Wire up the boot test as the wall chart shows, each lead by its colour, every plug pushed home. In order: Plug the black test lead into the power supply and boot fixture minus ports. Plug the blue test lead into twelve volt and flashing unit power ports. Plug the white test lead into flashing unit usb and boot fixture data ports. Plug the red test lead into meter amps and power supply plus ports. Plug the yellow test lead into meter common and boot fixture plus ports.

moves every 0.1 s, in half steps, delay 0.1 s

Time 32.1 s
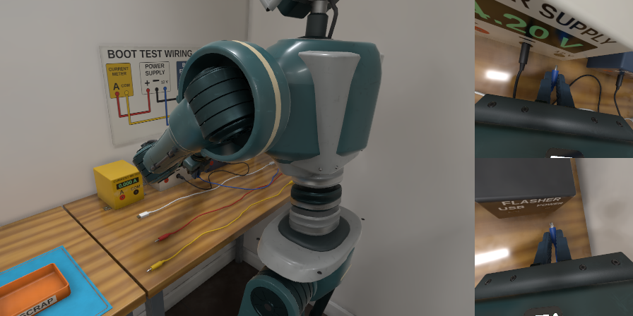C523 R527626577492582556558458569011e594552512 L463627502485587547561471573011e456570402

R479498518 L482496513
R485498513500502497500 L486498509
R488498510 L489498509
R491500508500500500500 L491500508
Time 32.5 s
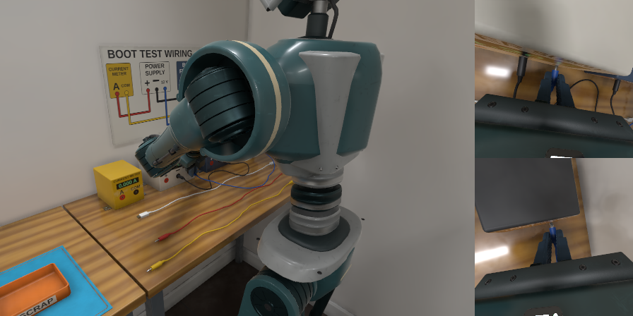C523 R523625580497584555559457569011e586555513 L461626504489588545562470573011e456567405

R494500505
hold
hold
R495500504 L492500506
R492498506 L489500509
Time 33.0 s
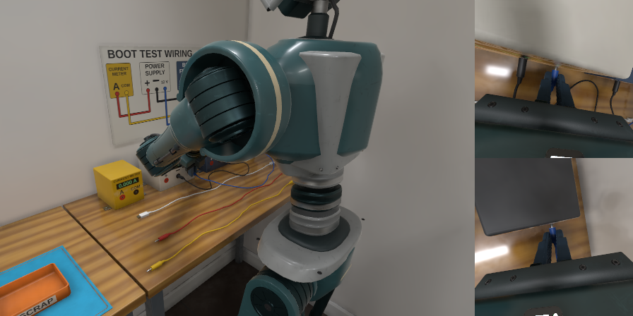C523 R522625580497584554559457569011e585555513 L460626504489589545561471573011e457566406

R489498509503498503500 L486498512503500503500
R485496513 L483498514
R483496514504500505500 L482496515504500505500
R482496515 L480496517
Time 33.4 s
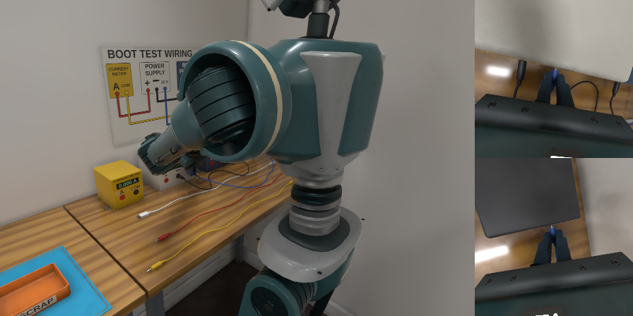C523 R522625581497584554558458569011e584556513 L459626505489589545562471573011e457566406

R482496515505498506500 L483496514504500505500
hold
R489496509503498503500 L486496512
R495498504501498502500 L492498506504498502500
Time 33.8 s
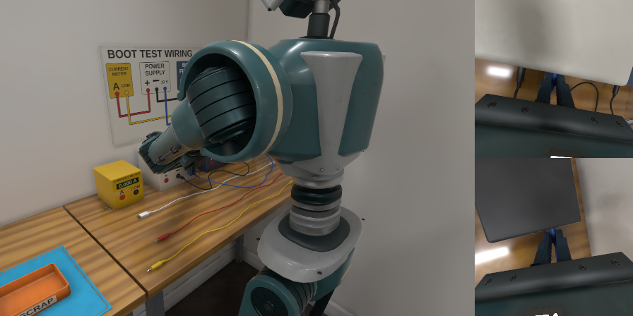C523 R521625582496584555559458569011e583556513 L459626505489589544562471573011e458565407

R498500501500498500500 L495500504503498500500
R498500501
hold
R497500503501500502500 L494500505501500502500
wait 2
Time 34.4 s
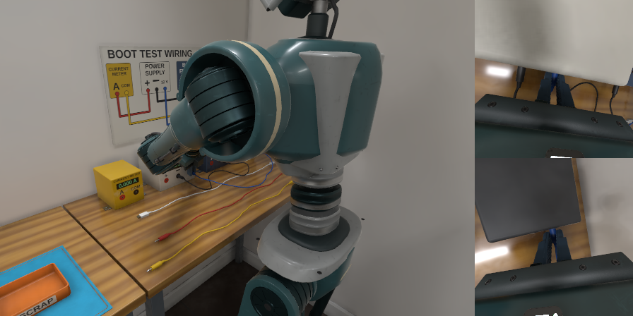C523 R521625582496584554558458569011e583556513 L459626505489589545562471573011e457566407

R500500500500500500500 L497500503
R502502499499500498500 L502502499500500500500
R503502497 L503502497
L505502496
R503502497
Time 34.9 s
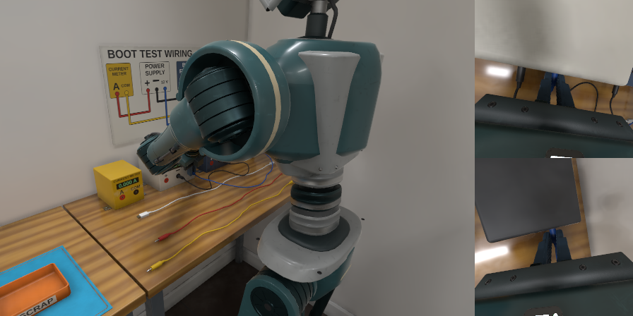C523 R521625582497584554558458569011e583556513 L459626505489589545562471573011e457566406

hold
hold
R502502499499500498522 L503502497499500498521
L502502499
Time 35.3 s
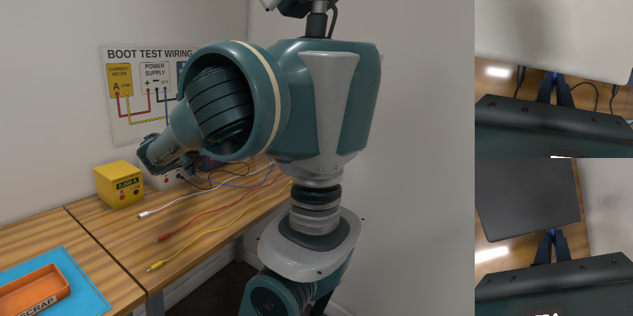C523 R521625582497584554558457569011e583556513 L459626505489588545562471573011e457566406

hold
R500498500 L499498498
R502490493500502500500 L502492493500498500500
R506480485501504502500 L506482485499496498500
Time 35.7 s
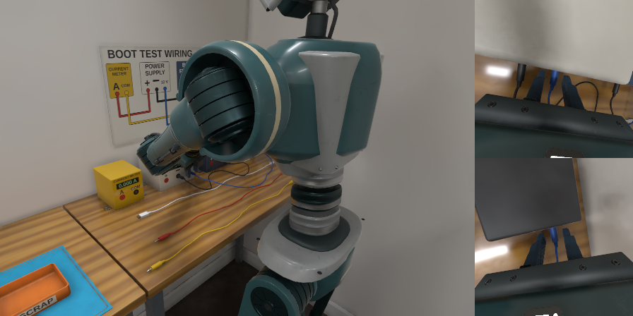C523 R522625581497584554558457569033e584555513 L459626505489589545561471573032e457566406

R512472474501512504500 L504472471497490500500
R517468467501522507500 L500466456496480501500
R523472465501536510500 L490472441493468501500
R527480467500546513500 L481480430492458499500
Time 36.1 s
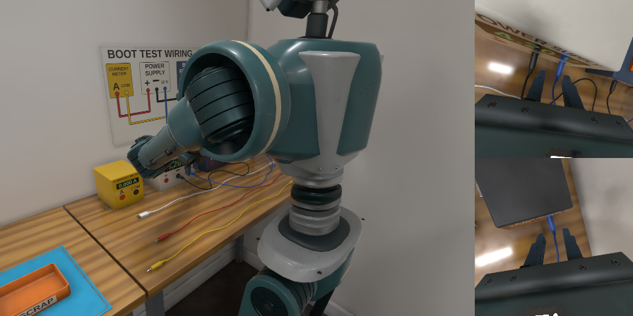C523 R524619576500584554567460562033e588553513 L460620498485590542554472580032e453567402

R531486469500554516500 L474488422489450499500
R533490467500556518500 L473492418489448499500
R532492470501556517500 L470492418489446499500
R531494472500554516500 L467492420487446500500
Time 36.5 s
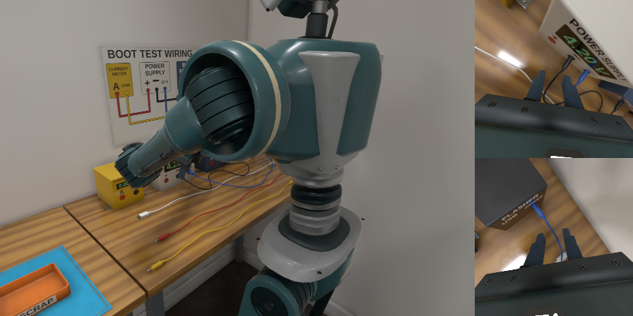C523 R531617569511585552590469532033e592553512 L454617482473592528523478595032e449569395

R525496474500554516500 L463496424486448499500
R522498476501556517500 L458500425489446499500
R518500477501556517500 L455502428489446499500
R515500477501556517500 L455502428489446499500
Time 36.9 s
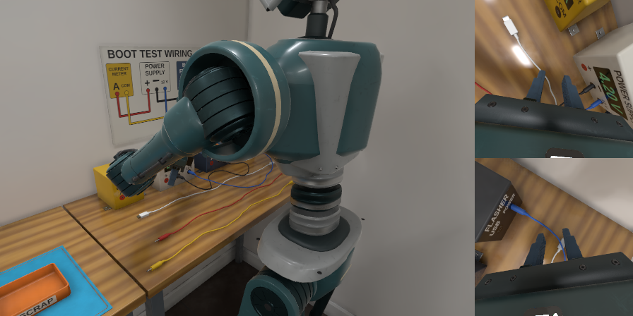C523 R537616563521587544598482489033e594553511 L445616464467594506481487597032e446571388

R516502479500556516500 L454502429489448499500
R516504479500556516500 L455504431489448499500
R516512479500554516500 L459512432489450499500
R516522479500552516500 L465524436487452500500
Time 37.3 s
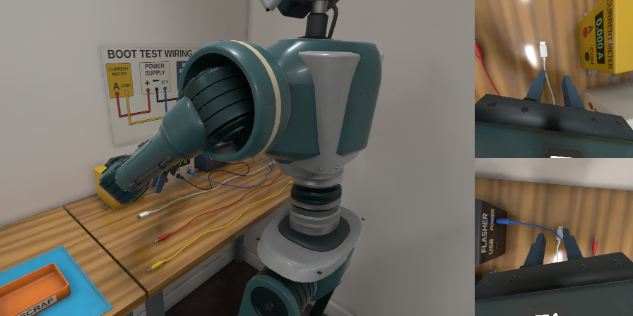C523 R539616559526590536589492456033e594555511 L437617452469594489450494586032e445573384

R516530479502546514500 L471532446487460500500
R514534483502538512500 L479532460490470501500
R507524489501522507500 L489522478496482501500
hold
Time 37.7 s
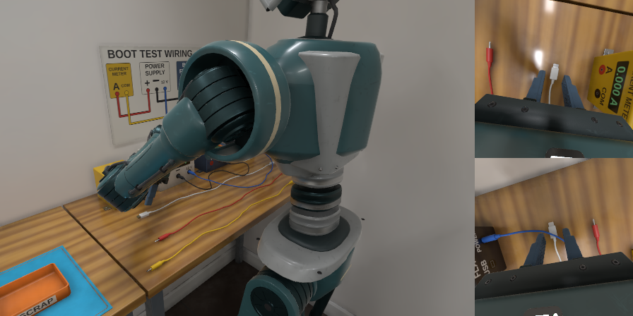C523 R543623556527592527572500431033e595557509 L432623441474593474429500571032e445575381

R500500500
hold
R503500503500498500494 L500500500500502500495
R509500511 L498502501
R516502523499498498500 L498508501
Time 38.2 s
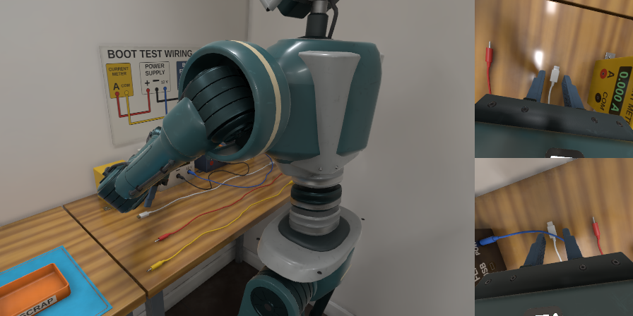C523 R543623556526593527571500430030e595558509 L432624441474593474429500570030e445575380

R525506536497496500500 L500514503
R530512545498494501500 L498520504
R526522538500494500500 L497522503
R516532523500496500500 L497524503499500498500
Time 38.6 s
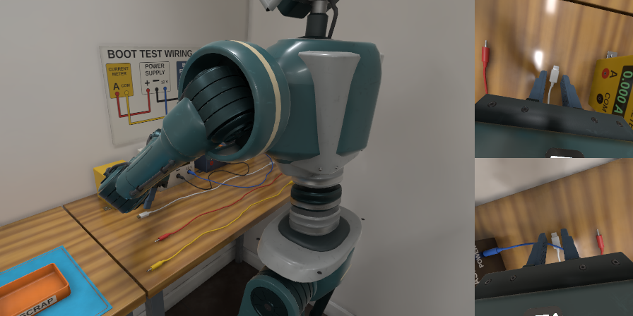C523 R548625564526593527574500432027e596557509 L431627442473593474429500570027e446576381

R506538508 L498522504
R501536502 L500520503
R495528494 L500514500
R489516491 L500510500
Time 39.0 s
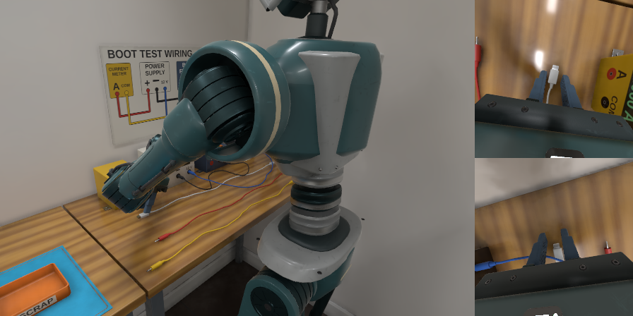C523 R549631565525593527574499433027e594559509 L431631442474593473429501570027e447576382

R484506484 L498508501
R481502480 L500510500
R478500477 L500508500
R479500475 L500508500
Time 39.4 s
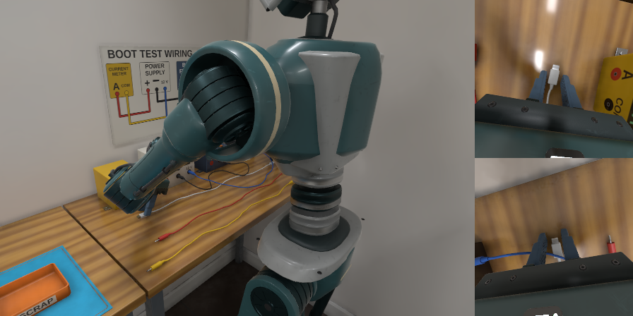C523 R546633562525593527574499433027e593561508 L431633442474593473429501570027e447577382

R483502480 L498508501
R486504486 L500508500500502500500
R489506491 L500506500
R496506495 L500504500
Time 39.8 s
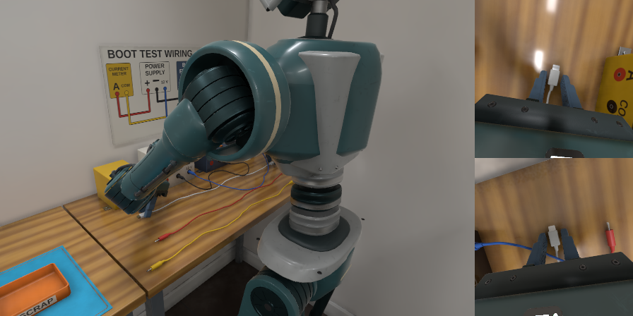C523 R542634558525593527574499433027e592562508 L431635442474593473429500571027e448577382

hold
R500502500
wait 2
R500502500500498500474 L499504498500500500473
hold
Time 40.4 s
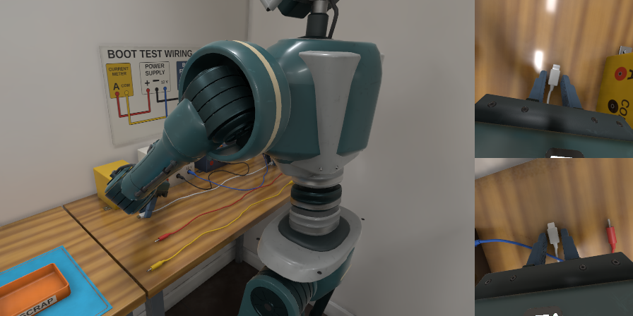C523 R542634557525593527574500433027e592562508 L431635442474593473429500571027e448577382

R500502500
hold
hold
hold
R500496500 L498502501
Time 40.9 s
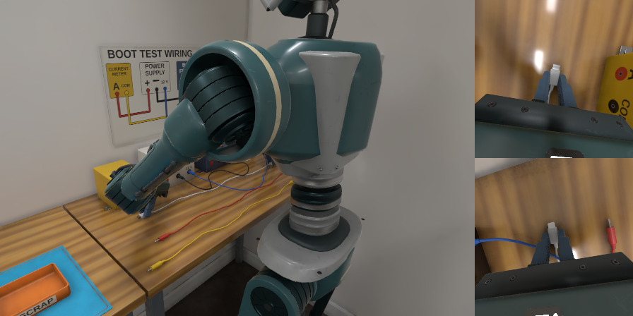C523 R542634557525593528575500434016e592562508 L431635442474593473429500571016e448577382

R498484501500498500500 L501496502
R493466498500492500500 L504486505500502500500
R485450492500486500500 L507472505501504502500
R470446473500474500500 L509462508501506502500
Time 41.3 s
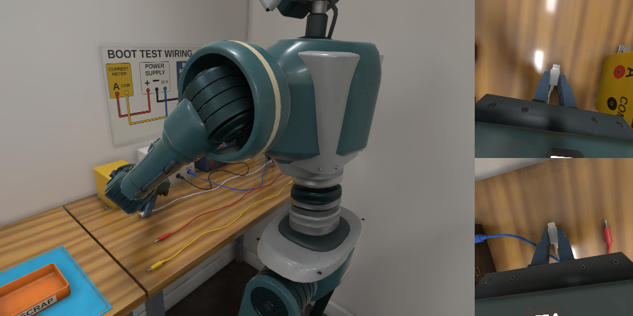C523 R541630557524593529577500437016e593561508 L432633443474593474430500572016e448577382

R450450453500462500500 L511460507500508500500
R432460434499454498500 L514460504500510500500
R422466422497448500500 L516460497504514502500
R417468416497444500500 L519458492508520501500
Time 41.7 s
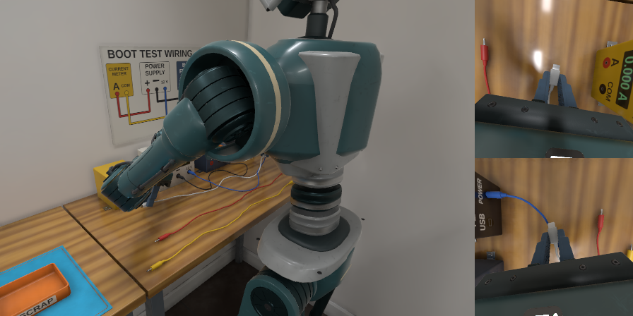C523 R530620546515593535592499461016e595558509 L434625444471593476435499576016e446575382

R415468414498442501500 L521458485511524501500
R414468413498442501500 L523458484511526501500
R414468413498442501500 L523458481511526501500
R414470413499442498500 L524458482511526501500
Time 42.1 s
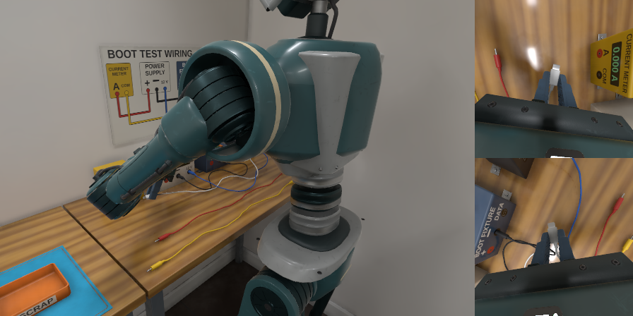C523 R513613528500593537600500501016e590560510 L438616441467594490449491586016e443575374

R416470412499442498500 L524458482513526500500e478486461
R421470418498448501500 L523462484510526499500e470476465
R435474432498458501500 L517466486508522501500e474474472
R456484453500472500500 L514478491506514501500e485484482
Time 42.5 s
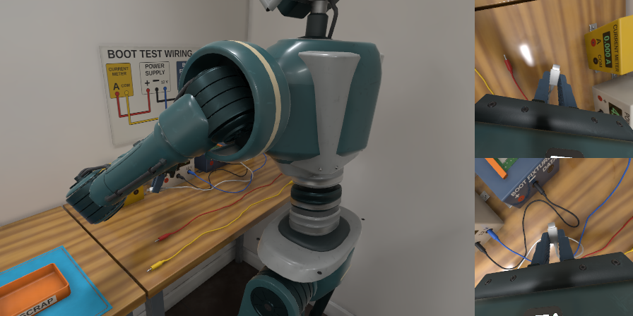C523 R497607510485593534592500540016e579563510 L443607437466594504466484593016e438572366

R478494477500486500500
L502498499
R501500502
hold
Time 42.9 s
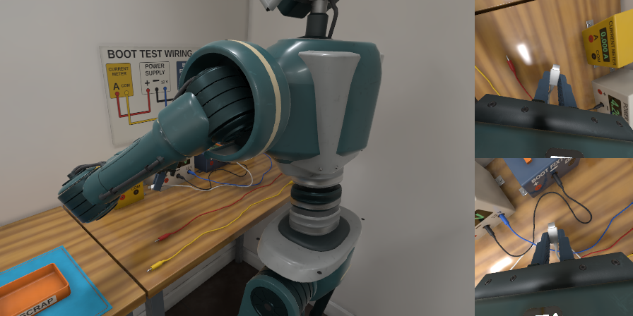C523 R493605506482593533588500548016e574564510 L444605436466594507470482594016e436570364

hold
R496498498
R489496496500496500500e489508496
R475490492500492500500e477520488
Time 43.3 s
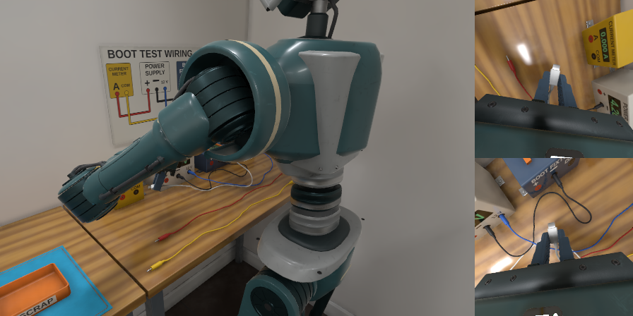C523 R492605505482593533588500548016e574564510 L444605436466594507470482594016e436570364

R464484485500488500500e466532479
R457476483500486500500e456542469 L500500500
R453474484500484500500e448550457
R454472486500486500500e444556445
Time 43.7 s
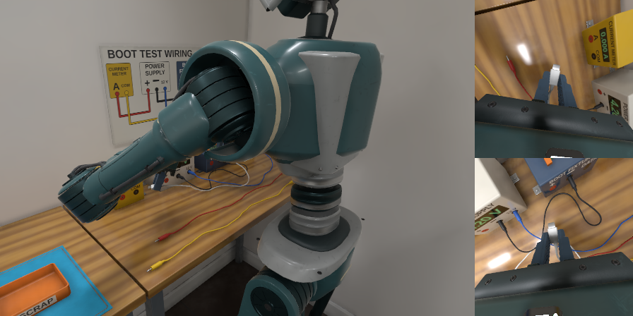C523 R485601503479593531583500556016e567570506 L444605436466594507470482594016e436570364

R463472490500492500500e442560431
R477478498e449564420
R495490507500502500500e459564407
R520508515500508500500e478562401
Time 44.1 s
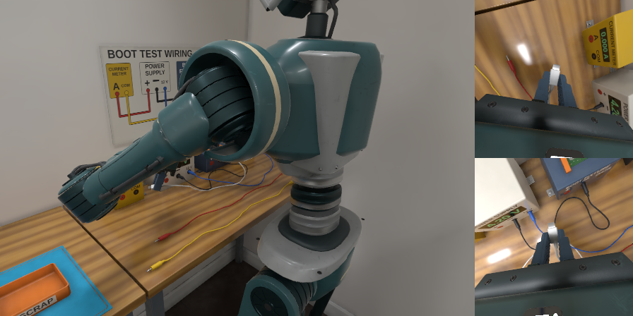C523 R479596502477593530580500560016e556582492 L444605436466594507470482594016e436570364

R537522516500514500500e492558394
R546530511502514499500e503548398
R549534506502514499500e510538409
R544532502503510500500e514528426
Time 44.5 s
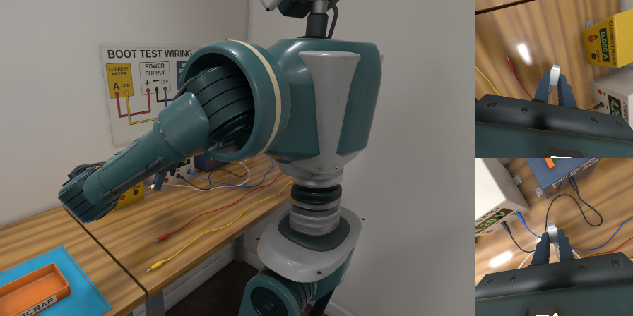C523 R486600505480593531585500553016e553594471 L444605436466594507470482594016e436570364

R533526501501508502500e512518446
R520514502e507508468
R508506501502502499500
hold
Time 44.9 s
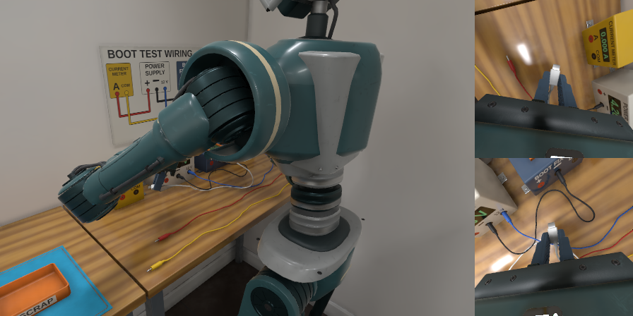C523 R493605506482593533588500548016e556598459 L444605436466594507470482594016e436570364

hold
hold
B500499500
B501496500
B501492500
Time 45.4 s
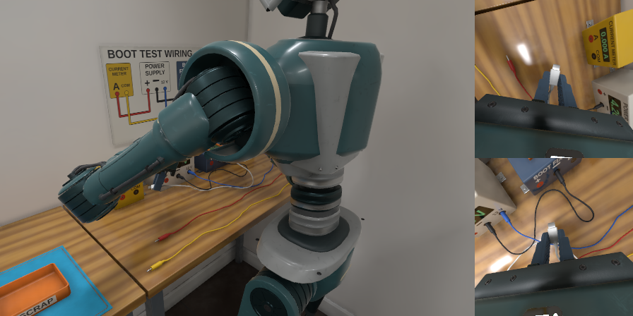C523 R493605506482593533588499548016e556598459 L444605437466594507470482594016e436570364

B502488500
B503483500
B504479500
B505475500
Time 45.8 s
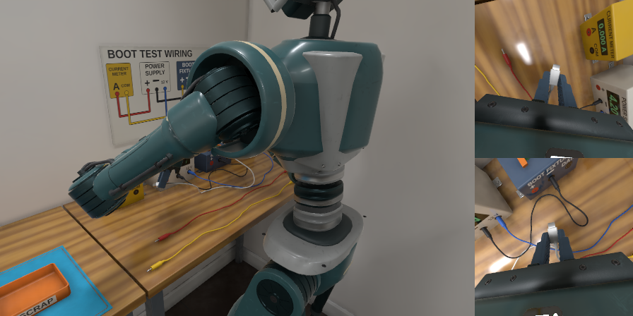C523 R496605511482593534588499548016e558598463 L447605441466594507470482594016e439570368

B505472500
B505468500
B506466500
B507464499
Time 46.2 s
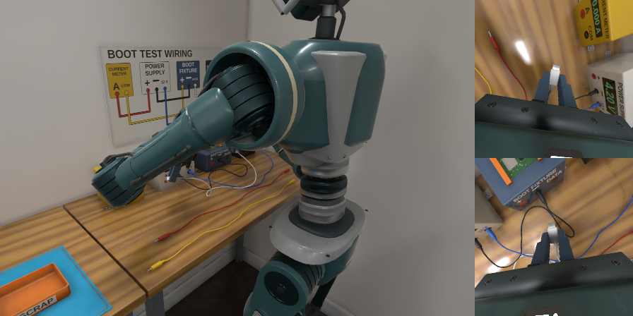C523 R503605523482593533588499548016e566598476 L454605454466594507470482594016e446570382

R500500500 B507462499
B507461500
B507460500
B507460500
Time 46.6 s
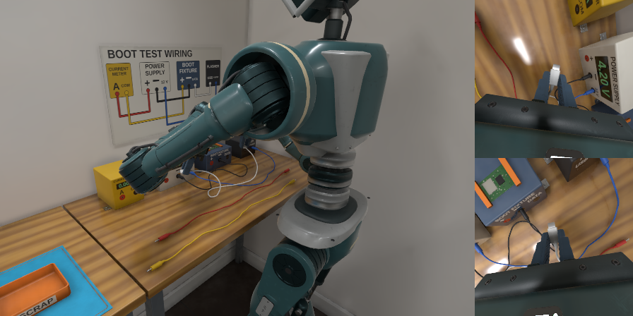C523 R511605537482593533588499548016e574598491 L462605468466594507470482594016e454570396

B507461500
B507462500
B506464500
B506465500
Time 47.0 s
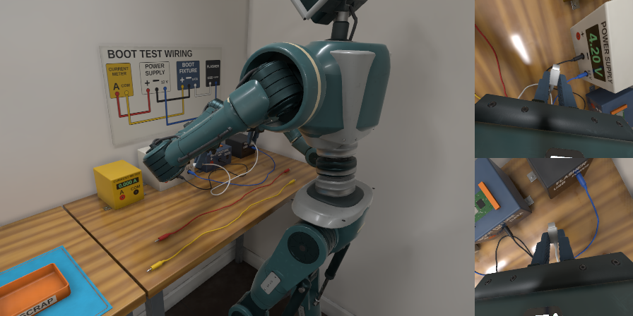C523 R519605551482593533588500548016e582598505 L470605482466594507470482594016e462570410

B505468500
B505471499
B505475499
B504478500
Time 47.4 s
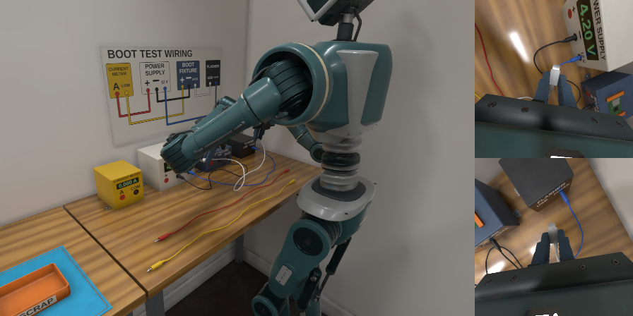C523 R525605562482593533588500548016e588598515 L477605493466594507470482594016e468570421

B503482500
B502486500
B502491500
hold
